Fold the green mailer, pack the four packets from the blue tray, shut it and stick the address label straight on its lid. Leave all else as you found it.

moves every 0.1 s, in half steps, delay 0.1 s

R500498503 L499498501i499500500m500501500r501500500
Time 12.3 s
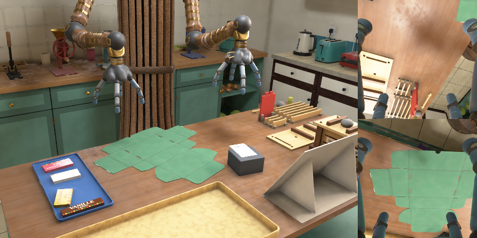C523 R431641644500600500600500510195t500390679i609500679m500609679r391500679e364575724 L572623664500600500401500490195t500610679i610500679m500390679r390500679e523587750

R494490494501510496500t500506500i494500500m500494500r506500500 L490498496497510500500t500494500i494500500m500506500r506500500
R489480480504524493500t500512500i489500500m500489500r511500500 L476498490496524501500t500488500i488500500m500512500r512500500
R483474472504530490500t500511500i489500500m500489500r511500500 L466498486496534501500t500489500i489500500m500511500r511500500
R485472470506532489500t500508500i489500500m500489500r511500500 L465498484496536501500t500491500i489500500m500511500r511500500
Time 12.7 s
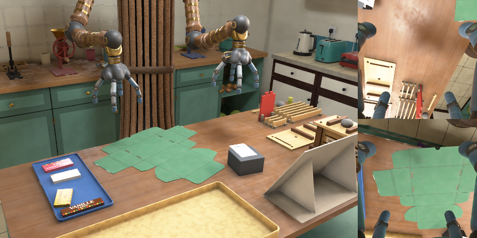C523 R430638641504600502600496498181t500400679i601500679m500601679r399500679e364575723 L568623662499600498400499502181t500601679i600500679m500400679r400500679e523587751

R483472472506534489500t500505500i489500500m500489500r511500500 L466498483494536503500t500494500i489500500m500511500r511500500
R485472473506534489500t500505500i489500500m500489500r511500500 L468498484494536503500t500495500i489500500m500511500r511500500
R485472473506534489500t500506500i489500500m500489500r511500500 L470500487493534501500t500494500i489500500m500511500r511500500
R486472472506534489500t500507500i489500500m500489500r511500500 L470500487493534501500t500493500i489500500m500511500r511500500
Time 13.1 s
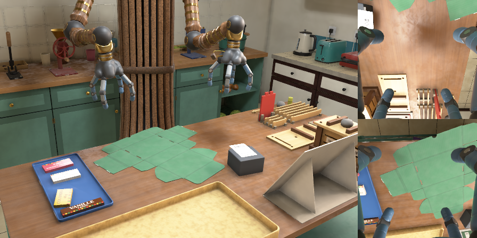C523 R427632634513599505595489472160t500408679i587500679m500587679r413500679e365573721 L561623658497600495404499530159t500592679i587500679m500413679r413500679e522588751

R485472470504534490500t500508500i489500500m500489500r511500500 L472498489494536503500t500492500i489500500m500511500r511500500
R485472470503534489500t500508500i489500500m500489500r511500500 L473498487494536503500t500492500i489500500m500511500r511500500
R486474475504530490500t500509500i489500500m500489500r511500500 L473500487494536503500t500491500i488500500m500512500r512500500
R487478479503524492500t500509500i489500500m500489500r511500500 L473500487494534503500t500491500i488500500m500512500r512500500
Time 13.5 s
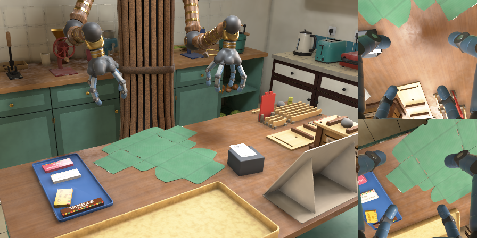C523 R424626627522597504584483448137t500418679i574500679m500574679r426500679e365572719 L555623655494599492416500555136t500582679i574500679m500426679r426500679e522588752

R490482484501518493500t500509500i488500500m500488500r512500500 L475498489496534501500t500491500i488500500m500512500r512500500
R494488491501514496500t500509500i488500500m500488500r512500500 L475498489496536501500t500491500i488500500m500512500r512500500
R497492497501508499500t500510500i488500500m500488500r512500500 L475498489494536503500t500489500i488500500m500512500r512500500
R500496500t500511500i487500500m500487500r513500500 L476498487493534501500t500488500i487500500m500512500r512500500
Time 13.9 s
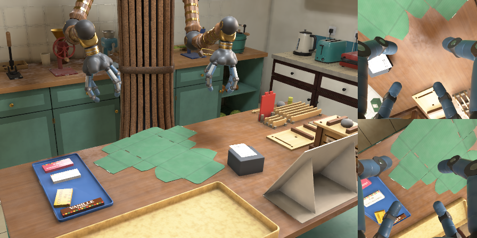C523 R422623624527596503575481437111t500429679i560500679m500560679r440500679e365571718 L549623651491599491434501575109t500570679i559500679m500441679r441500679e522588751

Rt500512500i487500500m500487500r513500500 L476498487493534501500t500488500i487500500m500513500r513500500
R500498503t500513500i487500500m500487500r513500500 L476498490494536503500t500487500i487500500m500513500r513500500
Rt500513500i487500500m500487500r513500500 L475498489494536503500t500487500i487500500m500513500r513500500
Rt500513499i487500499m500487499r513500499 L476498487494536503500t500487500i487500500m500513500r513500500
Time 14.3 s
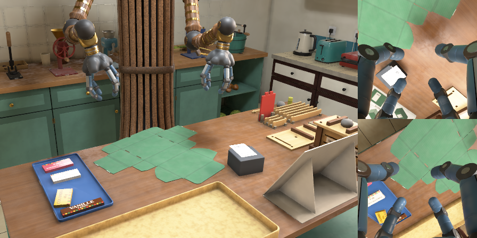C523 R422623623527596503575481437080t500445679i545500679m500545679r455500679e365571718 L543623648486599490457504590078t500554679i544500679m500456679r456500679e522587750

Rt500513499i486500499m500486499r514500499 L476498487494536503500t500487500i487500500m500513500r513500500
Rt500513500i492500500m500492500r508500500 L475498489494534503500t500487499i494500499m500506499r506500499
Rt500512500i495500500m500495500r505500500 L473500487494534503500t500487499i494500499m500507499r507500499
Rt500512500i496500500m500496500r504500500 L475500489494536503500t500496500i497500499m500503499r503500499
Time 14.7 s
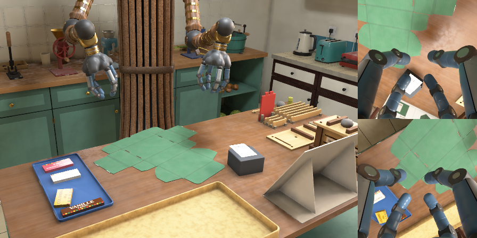C523 R422623623527596503575481437047t500464679i531500679m500531679r469500679e365571718 L537623644481598490486507599046t500535679i531500679m500469679r469500679e523586748

Rt500503498i492500497m500492497r508500497 L475498489493536501500t500493497i484500494m500515494r515500494
Rt500512494i478500490m500478490r522500490 L473498487493534501500t500498500i498500500m500501500r501500500
Rt500501500i499500500m500499500r501500500 L475498486496534501500t500497500i502500501
Rt500508498i492500496m500492496r508500496 L472498486496536501500t500499502
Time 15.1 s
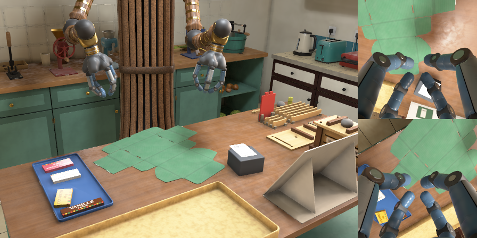C523 R422623623527596503575481437024t500474675i517500674m500517674r483500674e365571718 L532623642478597491510511599034t500530678i523500677m500476677r476500677e523585746

Rt500495503i511500505m500511505r489500505 L472498486494536503500t500498499i496500499m500504499r504500499
Rt500498501i504500502m500504502r496500502 L470498484494536503500t500488494i480500490m500520490r520500490
Rt500497503i509500504m500509504r491500504 L470498484494536503500t500499501i502500501m500499501r499500501
L469498486493534501500t500497500i498500499m500503499r503500499
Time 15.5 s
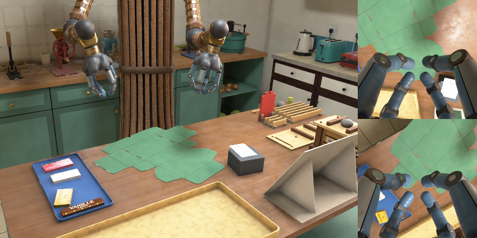C523 R422623623527596503575481437033t500472678i524500677m500524677r476500677e365571718 L524623637475597495540515590019t500523675i516500673m500484673r484500673e524582741

L470498484493532501500t500505503i512500505m500488505r488500505
L473498487496526501500i507500503
L480498491497520503500
L487498496499514501500
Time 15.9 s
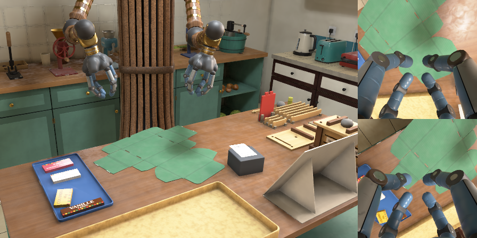C523 R422623623527596503575481437036t500472679i527500679m500527679r473500679e365571718 L519623634473596497556518581033t500527678i526500678m500474678r474500678e524580738

L493496499497508500500r499500501
hold
hold
hold
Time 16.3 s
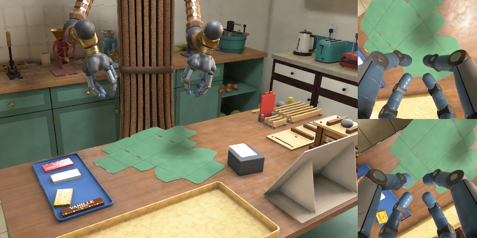C523 R422623623527596503575481437036t500472679i527500679m500527679r473500679e365571718 L517623633473596497560520577035t500528678i527500679m500472678r472500679e523579737

L501500501
hold
R501498504
R501496504
hold
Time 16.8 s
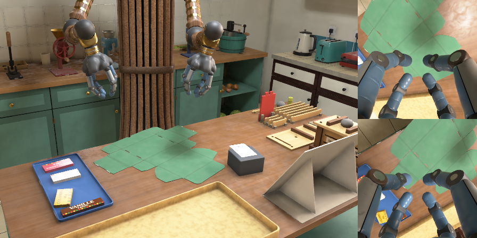C523 R422623623527596503575481437036t500472679i527500679m500527679r473500679e365571718 L517623633473596497560520577035t500528678i527500679m500472678r472500679e523579737

hold
hold
B500498502
B501493506
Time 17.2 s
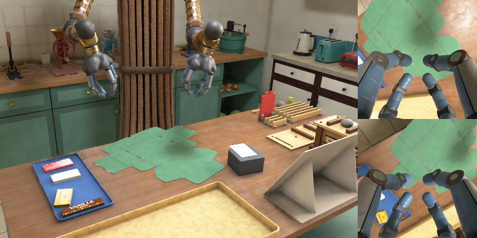C523 R423623623527596503575481437036t500472679i527500679m500527679r473500679e365571718 L518623633473596497560520578035t500528678i527500679m500472678r472500679e523579737

B502486512
B503479518
B504472523
B505465528
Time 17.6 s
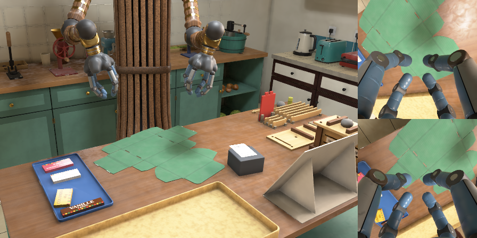C523 R424623621526596504578481440036t500472679i527500679m500527679r473500679e363571714 L519623635472596496557520580035t500528678i527500679m500472678r472500679e521579738

B505459533
B506454538
B508450542
B509446546
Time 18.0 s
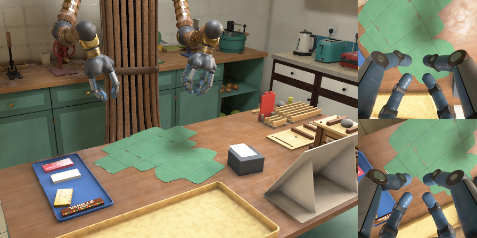C523 R426623613526596507585481450036t500472679i527500679m500527679r473500679e354571697 L519623639473596492546520586035t500528678i527500679m500472678r472500679e507579742

B509443549
B510440551
B510438552
B510436553
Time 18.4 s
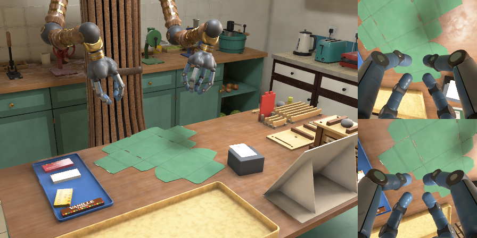C523 R432623605525596511591481462036t500472679i527500679m500527679r473500679e349571681 L519623643475596489534520592035t500528678i527500679m500472678r472500679e496579743

B510436554
B511436554
B510437553
B510440551
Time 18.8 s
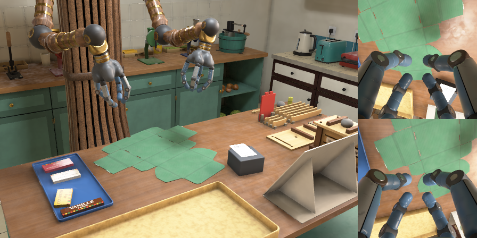C523 R438623597523596515596481478036t500472679i527500679m500527679r473500679e345571658 L519623648477596485519520596035t500528678i527500679m500472678r472500679e480579743

L500498503 B509443548
B508446545
B507450543
B507454539
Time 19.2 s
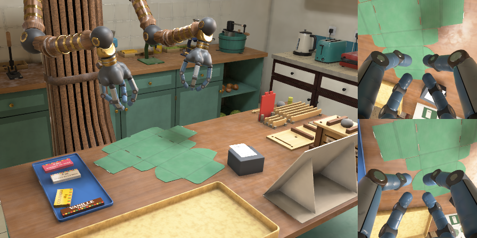C523 R446623589520596518598481493036t500472679i527500679m500527679r473500679e344571632 L517623653480596481503520598035t500528678i527500679m500472678r472500679e462579741

B506460534
B505466528
B504472523
B503479518
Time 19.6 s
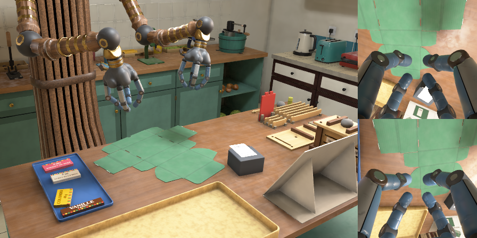C523 R451623586518596520598481501036t500472679i527500679m500527679r473500679e346571622 L516623655481596480495520598035t500528678i527500679m500472678r472500679e455579739

B502486512
B501493506
hold
hold
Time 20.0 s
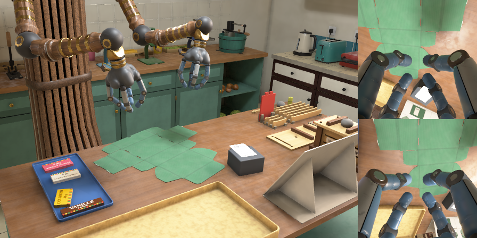C523 R453623585518596520598481504036t500472679i527500679m500527679r473500679e347571616 L516623656482596479492520598035t500528678i527500679m500472678r472500679e451580737

hold
hold
hold
hold
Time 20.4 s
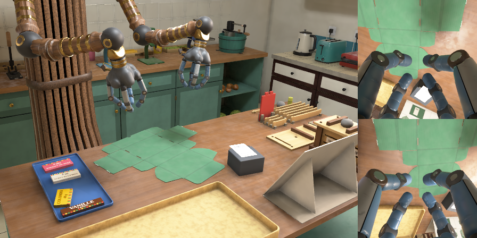C523 R453623585518596520598481504036t500472679i527500679m500527679r473500679e347571616 L517623657482596479492520598035t500528678i527500679m500472678r472500679e451579737

R497504503e507502496 L499504501e506502494
R499514504e507512496 L499516504e506512494
R500526503e507524496 L499528504e506524497
R500536503e507532496 L499536501e507532496
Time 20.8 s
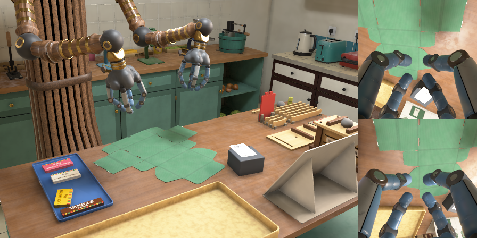C523 R453626585518596520598481504036t500472679i527500679m500527679r473500679e347574616 L516627657482596479492520598035t500528678i527500679m500472678r472500679e451583737

R499546501e506538497 L499544501e504538496
R499552501e506540500 L499552501e503538497
R497546503e507538499 L499548501e504538496
R497540503e506536497 L500540503e504536496
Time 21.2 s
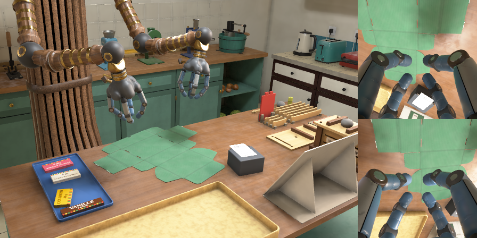C523 R453637585518596521598481504036t500472679i527500679m500527679r473500679e347584616 L516638656482596479492519598035t500528678i527500679m500472678r472500679e451592737

R499538501e507536496 L499536504e504536496
R499540501e507536496 L497538503e506536497
R499536501e507536496 L499538501e507536496
R499536501e507536496 L499538501e506536494
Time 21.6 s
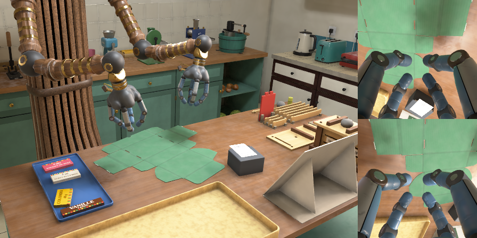C523 R453645585518596520598481504036t500472679i527500679m500527679r473500679e347591616 L516645657482596479492520598035t500528678i527500679m500472678r472500679e451599737

R500540503e507536496 L499540501e506536494
R500540503e506536497 L499540501e504536496
R499536501e506536497 L500536503e506536494
R497538503e506536497 L500538503e506536494
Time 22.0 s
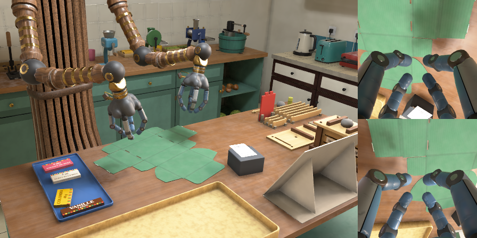C523 R453654585518596520598481504036t500472679i527500679m500527679r473500679e347599616 L516654657482596479492520598035t500528678i527500679m500472678r472500679e451608737

R497538503e506536497 L499538501e506536497
R499538501e506536497 L499538501e506536497
R499536501e507536496 L499536501e504536496
R499538501e507536496 L499538501e504536496
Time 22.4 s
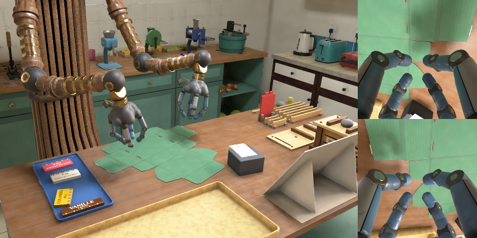C523 R453663585518596520598481504036t500472679i527500679m500527679r473500679e347609617 L516663657482596479492520598035t500528678i527500679m500472678r472500679e451617737

R499538501e506536494 L499538501e504536496
R500532503e506534494 L500532503e506536494
R500520503e506528494 L500522503e506530494
R497510503e506514494 L499510501e507514496
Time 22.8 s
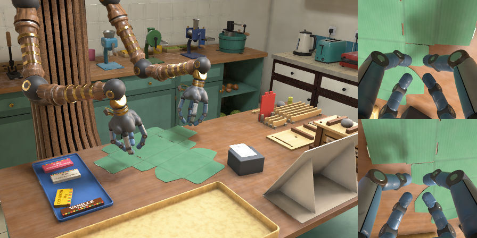C523 R453671585518596520598481504036t500472679i527500679m500527679r473500679e347617616 L517671657482596479492520598035t500528678i527500679m500472678r472500679e451626737

R497502503
hold
hold
hold
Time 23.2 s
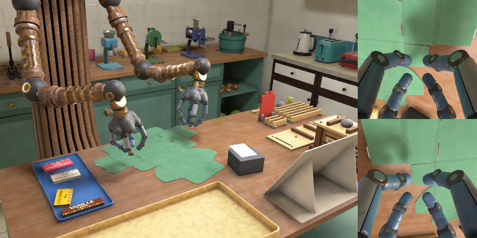C523 R453671585518596520598481504036t500472679i527500679m500527679r473500679e347620616 L516672656482596479492520598035t500528678i527500679m500472678r472500679e451628737

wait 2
R499498501
L497498503
Re507504496 Le506504494
Re507508493 Le507508493
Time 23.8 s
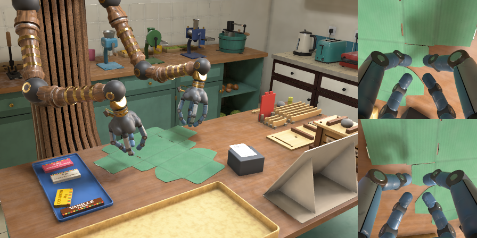C523 R453672585518596520598481504036t500472679i527500679m500527679r473500679e347619616 L516672657482596479492520598035t500528678i527500679m500472678r472500679e451628737

Re507508493 Le507510493
Re507508493 L501496501e507508493
Re507510493 Le510510493
R499496501e507512490 Le510512493
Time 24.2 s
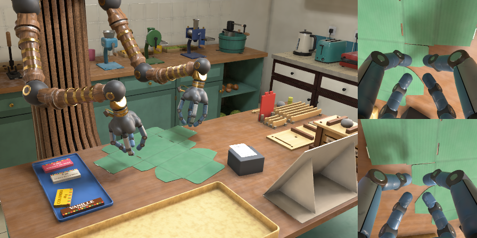C523 R453672585518596520598481504036t500472679i527500679m500527679r473500679e347622615 L517672657482596479492520598035t500528678i527500679m500472678r472500679e452631736

R499496501e507512490 Le510514493
Re509512492 L499498501e509514492
Re509514492 Le509514492
Re507514490 Le510516493
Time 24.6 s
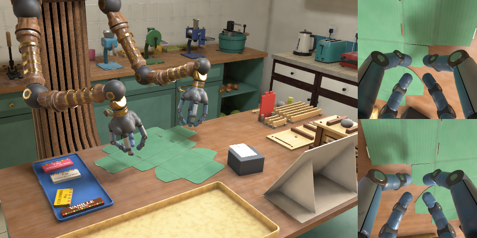C523 R453671585518596520598481504036t500472679i527500679m500527679r473500679e347626614 L516672657482596479492520598035t500528678i527500679m500472678r472500679e453635736

Re507514490 Le511516492
Re509514492 Le511514492
Re509514492 Le518514501
Re507514490 Le528514514
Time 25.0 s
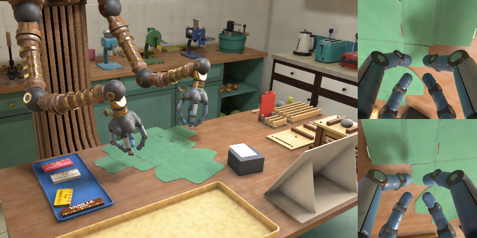C523 R453671585518596520598481504036t500472679i527500679m500527679r473500679e348630613 L516672657482596479492520598035t500528678i527500679m500472678r472500679e454639735

Re507512490 Le534512520
Re509510492 Le534508520
Re509510492 Le531506517
Re507510493 Le527506513
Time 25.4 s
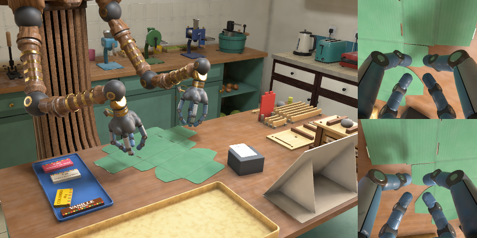C523 R453671585518596520598481504036t500472679i527500679m500527679r473500679e348634611 L517672657482596479492519598035t500528678i527500679m500472678r472500679e461643740

R499500501e507508493 Le524504510
Re507506493
Le517502506
hold
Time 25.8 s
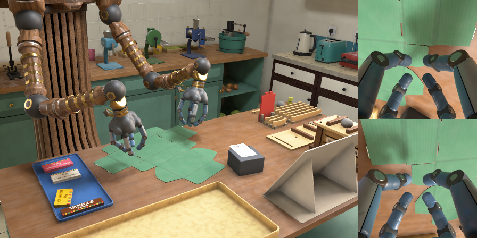C523 R453672585518596520598481504036t500472679i527500679m500527679r473500679e349636610 L516672657482596479492520598035t500528678i527500679m500472678r472500679e464645742

L500500503
hold
hold
hold
R525502526503500497500 L509536494
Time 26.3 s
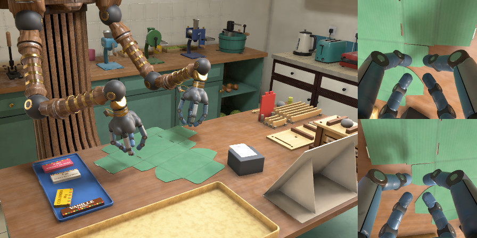C523 R453671585518596520598481504036t500472679i527500679m500527679r473500679e349637610 L517672657482596479492520598035t500528678i527500679m500472678r472500679e465645743

R554504551504500496500 L518570490
R566510561504500496500 L516576493
R565516557506500494500 L510560499
R561524555506500494500 L501544501e500508506
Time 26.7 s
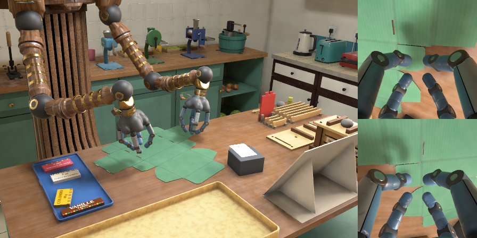C523 R464673595520595524598478504036t500472679i527500679m500527679r473500679e357637613 L520685655481596480492519598035t500528678i527500679m500472678r472500679e464646743

R555530552504500493500 L499528501
R549544547504500493500 L499512501
R541556538504502493500 L499502501
R524560524
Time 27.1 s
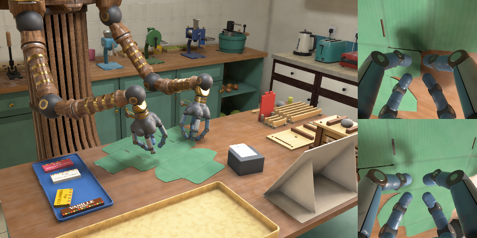C523 R475680605523593527597475503036t500472679i527500679m500527679r473500679e362638617 L520691655482596479492519598035t500528678i527500679m500472678r472500679e464647744

R507554510
R500542503
R499528501e500500500
R497524503500500500500
